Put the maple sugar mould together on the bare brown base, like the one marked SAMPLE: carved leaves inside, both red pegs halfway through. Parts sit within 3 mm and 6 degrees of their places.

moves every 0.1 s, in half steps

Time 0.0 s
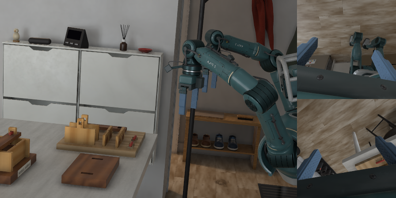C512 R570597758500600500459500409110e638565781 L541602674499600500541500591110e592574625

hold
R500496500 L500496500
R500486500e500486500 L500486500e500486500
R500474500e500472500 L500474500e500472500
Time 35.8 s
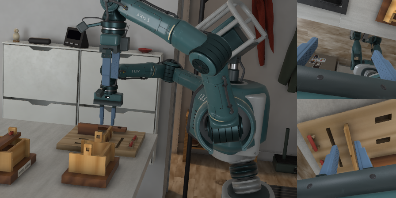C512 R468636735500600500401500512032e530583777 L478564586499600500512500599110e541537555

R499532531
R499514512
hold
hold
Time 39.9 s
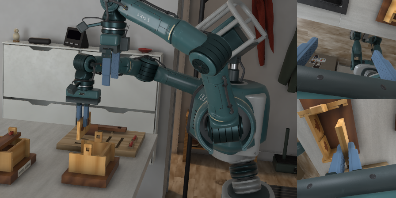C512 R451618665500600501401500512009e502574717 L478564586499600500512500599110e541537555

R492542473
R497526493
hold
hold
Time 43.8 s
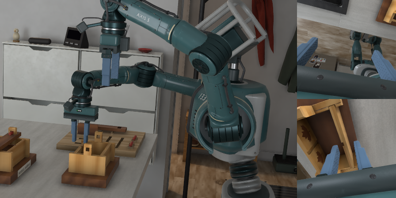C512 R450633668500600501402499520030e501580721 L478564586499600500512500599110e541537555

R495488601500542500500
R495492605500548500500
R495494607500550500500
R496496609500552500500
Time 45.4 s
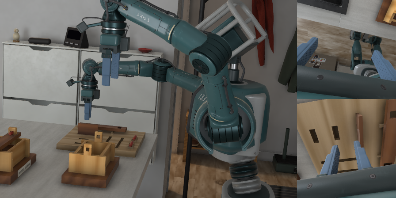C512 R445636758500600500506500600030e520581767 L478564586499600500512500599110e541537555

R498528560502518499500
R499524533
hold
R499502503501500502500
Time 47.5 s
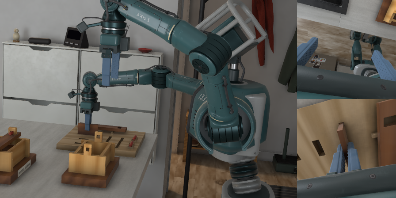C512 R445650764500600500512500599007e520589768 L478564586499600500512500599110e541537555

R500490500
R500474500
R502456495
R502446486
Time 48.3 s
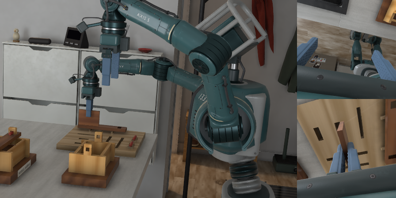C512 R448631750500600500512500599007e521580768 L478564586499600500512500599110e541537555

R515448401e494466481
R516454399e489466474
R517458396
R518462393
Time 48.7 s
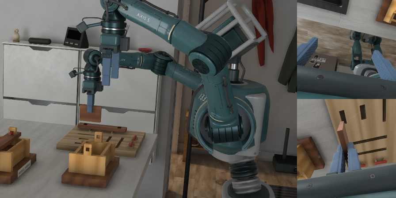C512 R451621728500600500512500599007e519573763 L478564586499600500512500599110e541537555

R516466394
R516470394
R517474392
R519478391
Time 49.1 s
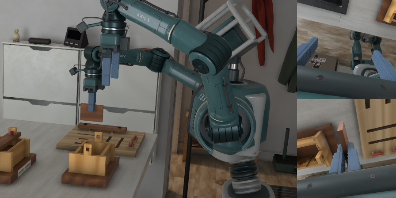C512 R455615706500600500512500599007e514569754 L478564586499600500512500599110e541537555

R519482391
R517488392
R518496389e480486435
R518504389e483488433
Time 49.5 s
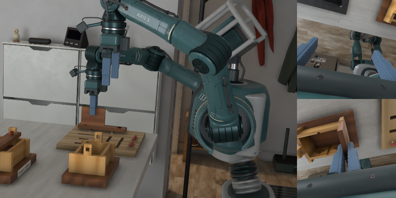C512 R459613683500600500512500599007e509566740 L478564586499600500512500599110e541537555

R516518394
R514538404
R511552427
R506554460
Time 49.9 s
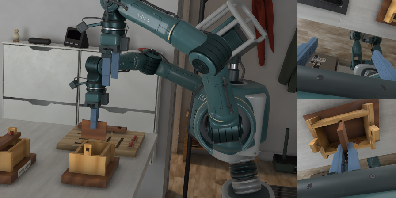C512 R462621665501600500512500599007e505568727 L478564586499600500512500599110e541537555

R504540485
R503520497
R500504500
hold
hold
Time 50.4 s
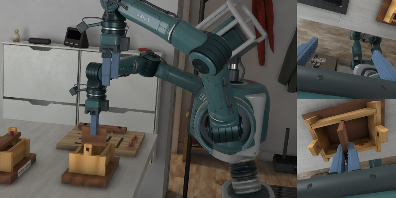C512 R462625664500600500512500599007e504570726 L478564586499600500512500599110e541537555

hold
R498508501
R498514501501498502500
R498516501
R500514500
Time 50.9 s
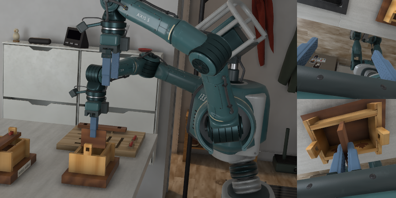C512 R462627664500600500511500599007e504571726 L478564586499600500512500599110e541537555

R500514500
R500518500
R500526500
R500534500
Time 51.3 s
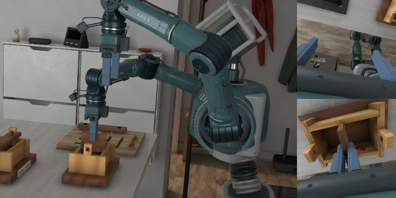C512 R462631664500600500511500599007e503573727 L478564586499600500512500599110e541537555

R500538500
R500538500
R500536500
R500536500
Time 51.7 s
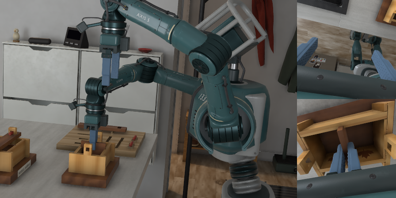C512 R462639664500600500511500599007e502576727 L478564586499600500512500599110e541537555

R501530502
R502520499
R500510500
hold
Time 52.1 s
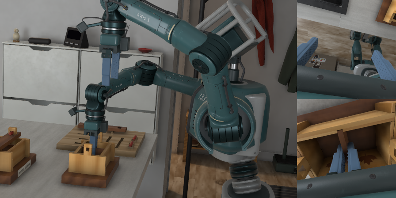C512 R462644664500600500511500599007e502579727 L478564586499600500512500599110e541537555

hold
hold
R500502500500500500515
hold
hold
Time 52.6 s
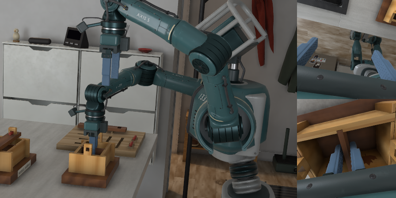C512 R462644664500600500511500599020e502579727 L478564586499600500512500599110e541537555

hold
R500488500
R500468500
R500446504500500500540
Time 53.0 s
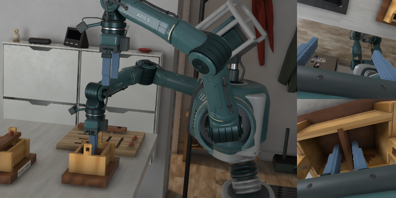C512 R462641664500600500511500599022e502577727 L478564586499600500512500599110e541537555

R499430513500500500540
R498428534500500500540
R495434562
R493448587
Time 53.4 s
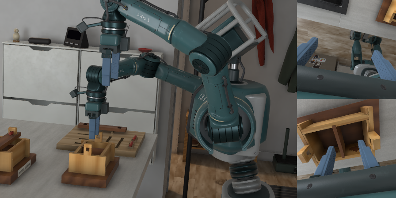C512 R461627671500600500511500599051e505571733 L478564586499600500512500599110e541537555

R490464601
R490476605
R490486605
R493492606
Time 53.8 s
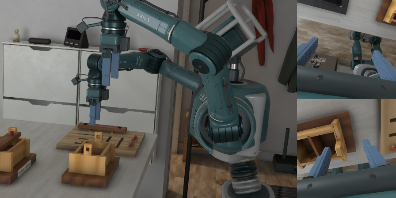C512 R459621692500600500511500599063e511569748 L478564586499600500512500599110e541537555

R491498607e534500561
R491500607500502500500
R491504607
R491508607
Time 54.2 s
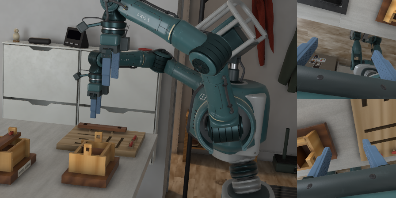C512 R458621715499600499512501599063e518571760 L478564586499600500512500599110e541537555

R491512607
R492514604
R492516604
R490520605
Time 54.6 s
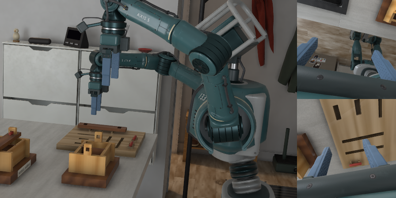C512 R456624737499600499512501599063e524574769 L478564586499600500512500599110e541537555

R492522604
R492526604
R492528604
R491532603
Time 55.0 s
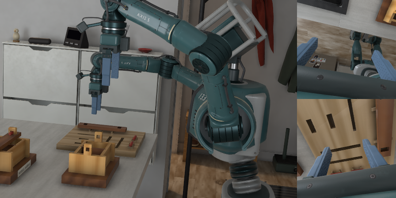C512 R454629759500600499512501599063e528579774 L478564586499600500512500599110e541537555

R492538600502500499500
R492546594
R492554585
R494556566
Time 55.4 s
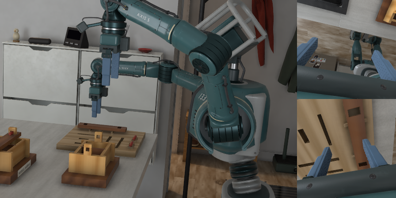C512 R452638779500600499512501599063e527584774 L478564586499600500512500599110e541537555

R496552541
R497536519
hold
R500502500
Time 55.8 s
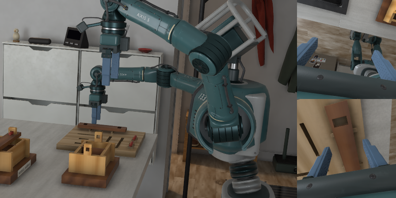C512 R451646785500600500512500599063e526588774 L478564586499600500512500599110e541537555

R500500500
hold
R500508500
R501524497e500502500
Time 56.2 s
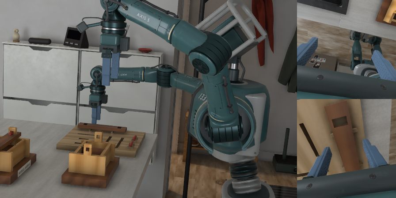C512 R451647785500600500512500599063e526588774 L478564586499600500512500599110e541537555

R501534497
R500536500
R500528500500498500460
R500514500500498500460
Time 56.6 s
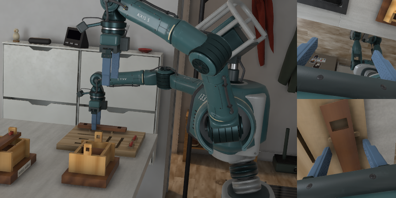C512 R452654785500600500511500599059e525590774 L478564586499600500512500599110e541537555

R500504500500500500460
R500500500500500500460
R500500500500500500460
hold
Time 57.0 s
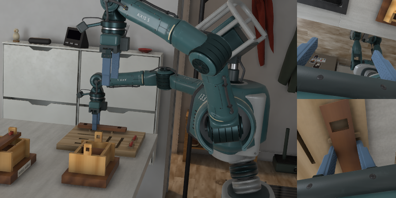C512 R452654785500600500511500599039e525591774 L478564586499600500512500599110e541537555

R499488498
R500470496
R502452479
R503440453
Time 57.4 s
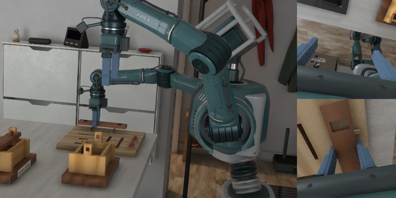C512 R452649783500600500511500599039e526588774 L478564586499600500512500599110e541537555

R506438425
R507446407
R507458398498494501500
R507464394497484499500
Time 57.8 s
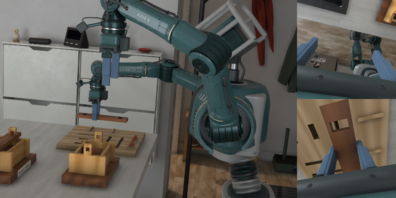C512 R453637765499600500510500600039e528582775 L478564586499600500512500599110e541537555

R507468394499466498500
R506472392499446498500e481478478
R508476391500434500500
R507476389498430501500
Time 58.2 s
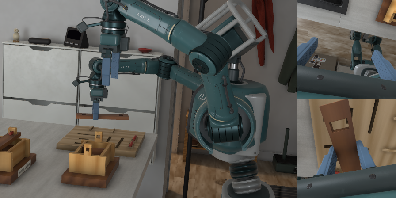C512 R455631742500600500475500597039e524578771 L478564586499600500512500599110e541537555

R507478389497430499500
R507480389499430498500
R507482389500430500500
R507484389500430500500
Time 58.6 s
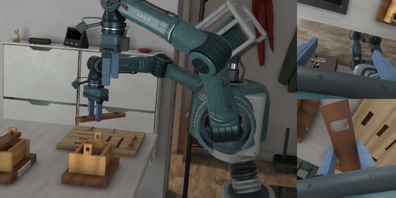C512 R456627719500600500430500572039e518576763 L478564586499600500512500599110e541537555

R507486389500430500500
R507488389500430500500e467488440
R507488389498436501500
R507490389498444501500
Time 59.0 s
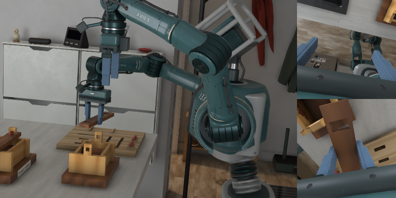C512 R458624696500600500404500529039e510574750 L478564586499600500512500599110e541537555

R507492389500460500500
R509494388500482500500
R509498388
R508502391
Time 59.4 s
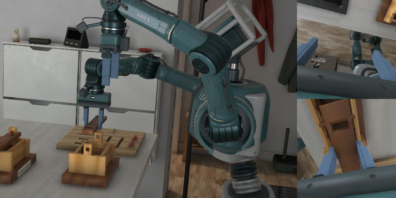C512 R460623672500600500401500512039e504573733 L478564586499600500512500599110e541537555

R507506407
R504514430
R502514460
R502508484
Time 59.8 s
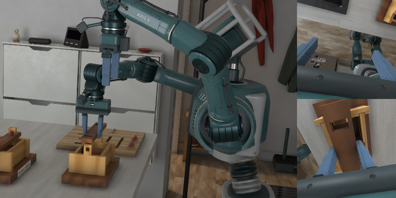C512 R461626657500600500401500512039e502575720 L478564586499600500512500599110e541537555

hold
R500500500500498500500
hold
hold
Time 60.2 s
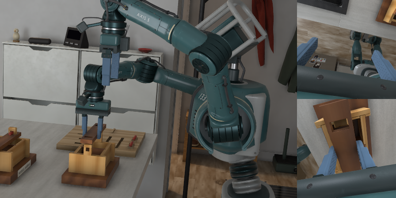C512 R461626656500600500401500511039e502575720 L478564586499600500512500599110e541537555

R501508502
R501514502501500502500
R501516502
R500514500
